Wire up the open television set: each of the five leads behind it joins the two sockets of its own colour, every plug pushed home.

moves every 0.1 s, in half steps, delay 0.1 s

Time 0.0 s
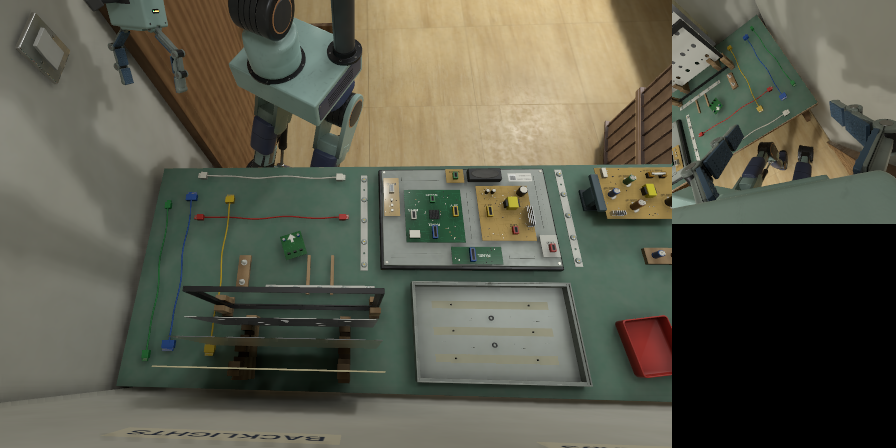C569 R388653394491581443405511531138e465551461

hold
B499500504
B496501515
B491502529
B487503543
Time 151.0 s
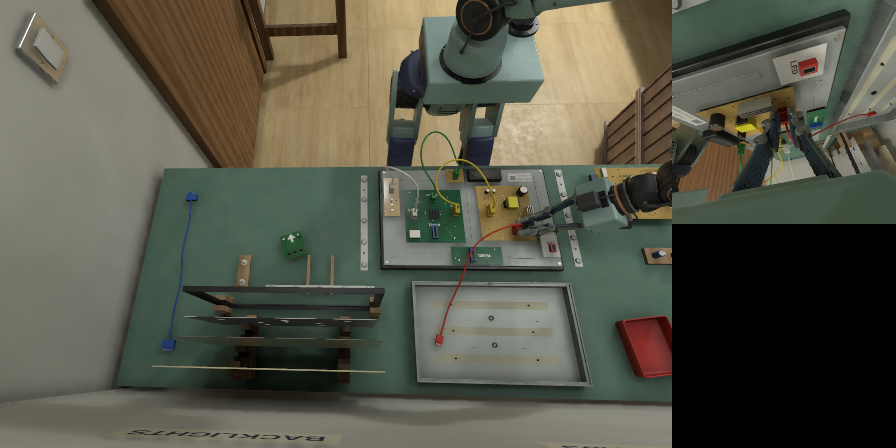C569 R603703322437578499498497400015e623578370

hold
hold
R500496500499500502513
hold
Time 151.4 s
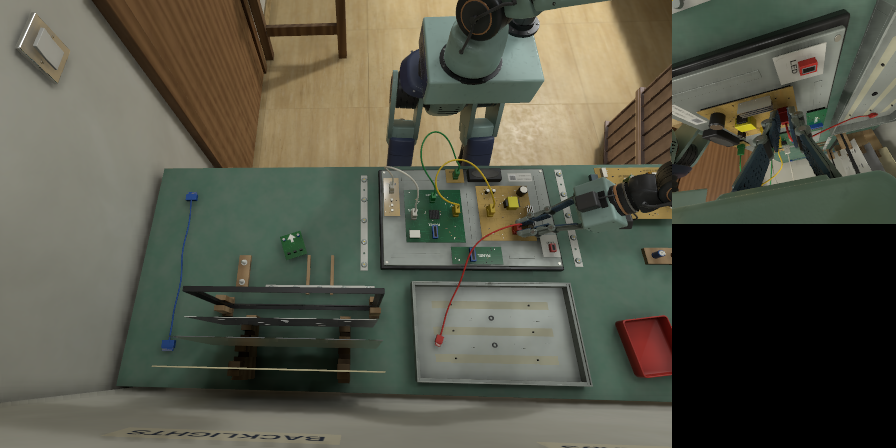C569 R603702322438578500498498400016e622577370

hold
hold
R506492500
R516476500
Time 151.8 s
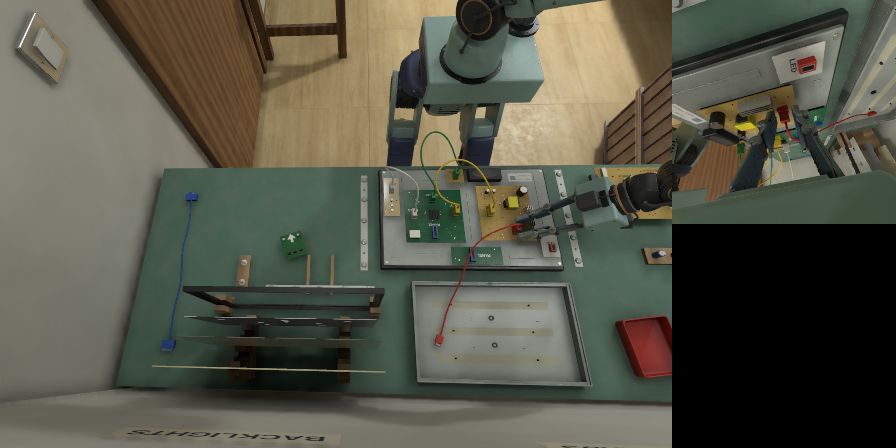C569 R603701322437578499498498400028e622577370

R531456500
R543440502498502499500
R550432500495506496500
R548434499491512489500
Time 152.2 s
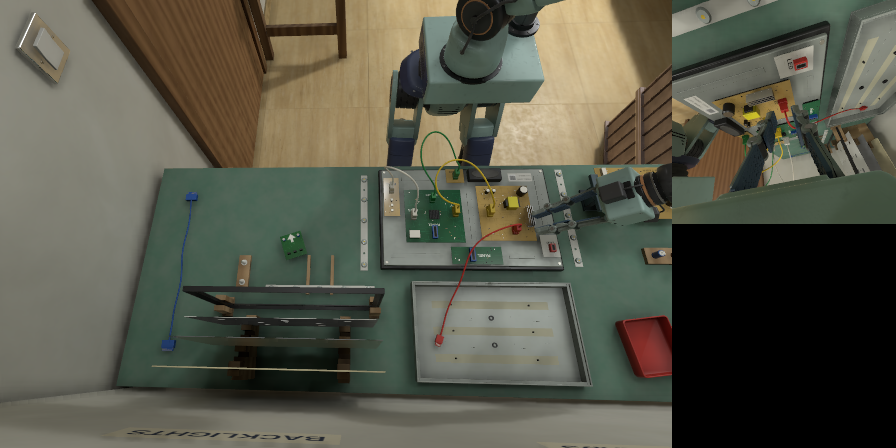C569 R612689322439579499496496400028e621572375

R535446496486514483503
R515462492484516476500
R501478490482514472500
R492486488482514469500
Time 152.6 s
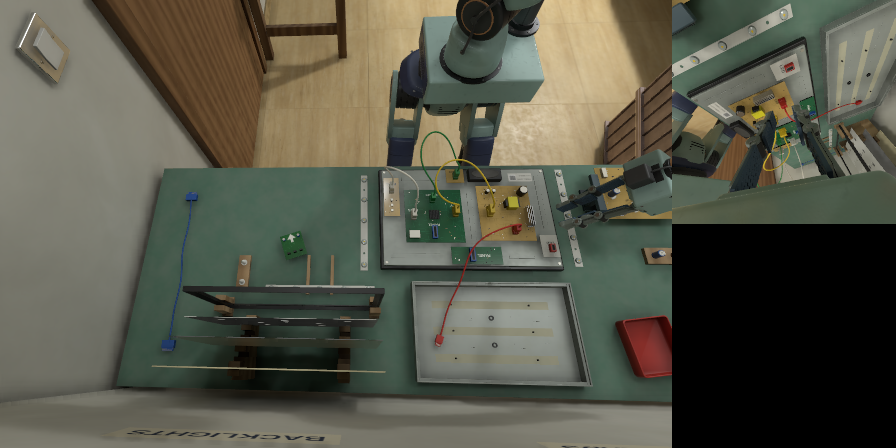C569 R616680321453588495484486402031e613562381

R489488488482512469500
R488488487482512469500
R486490486480512470500
R484490484480512470500
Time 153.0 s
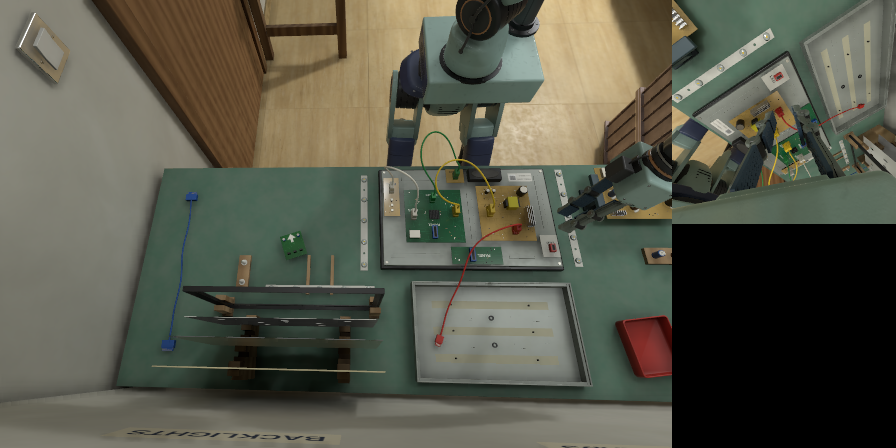C569 R613678318473595485471477407031e602554388

R484488481479512469500
R481488479479514469500
R477488478480514470500
R474490475480516470500
